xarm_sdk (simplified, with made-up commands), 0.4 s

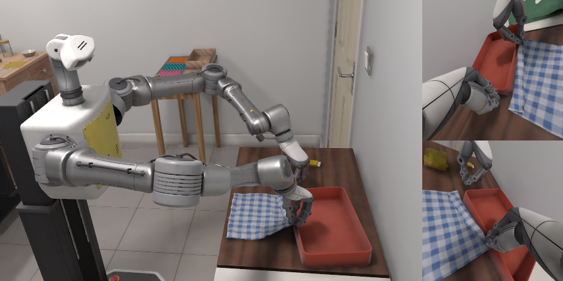R 711 -54 853, -11 -8 -99, 78 61 -14, 0, tips 18 46 135, 26 55 136, 6 53 136, -11 52 132. L 711 160 853, -11 9 -99, -78 61 14, 0, tips 18 -47 133, 26 -57 136, 6 -54 134, -11 -55 132. Base. Camera 670 -1062 1681, -17 86 -47, 99 15 -8
right.set_servo_cartesian([710.7, -54.4, 853.0, -172.2, 0.1, 128.2])
right.set_gripper_position(0)
right.move_thumb(17.7, 46.1, 134.7)
right.move_index(25.9, 54.9, 135.9)
right.move_middle(5.5, 52.9, 135.8)
right.move_ring(-11.1, 51.6, 131.6)
left.set_servo_cartesian([710.8, 160.0, 852.9, 172.1, 0.1, -128.2])
left.set_gripper_position(0)
left.move_thumb(18.0, -46.8, 133.4)
left.move_index(25.5, -57.0, 135.8)
left.move_middle(5.8, -54.3, 134.5)
left.move_ring(-11.4, -55.3, 131.8)
base.move(0.0, 0.0, 0.0)

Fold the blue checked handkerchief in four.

right.set_servo_cartesian([676.0, -56.8, 841.9, -175.2, 0.2, 131.1])
right.move_thumb(20.2, 68.1, 125.3)
right.move_index(21.6, 40.4, 129.7)
right.move_middle(6.0, 46.1, 132.9)
left.set_servo_cartesian([710.9, 160.1, 852.9, 172.1, 0.1, -128.2])
left.move_thumb(18.0, -49.1, 132.6)
left.move_index(24.6, -53.8, 134.5)
left.move_middle(5.8, -54.2, 134.9)
left.move_ring(-11.4, -55.4, 131.8)
base.move(0.1, -0.1, 0.0)
